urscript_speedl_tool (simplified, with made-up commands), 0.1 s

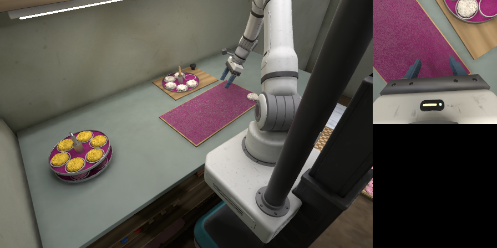R 183 598 997, -43 90 -5, -14 -1 99, 73. Base. Camera 1469, -3 67 74, 100 4 0

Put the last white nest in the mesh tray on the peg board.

speedl(in_tool([-0.178, -0.130, -0.089, 0.00, 0.00, 0.00]), a=5)
rq_move(87)
set_base([0.000, 0.000, 0.00])
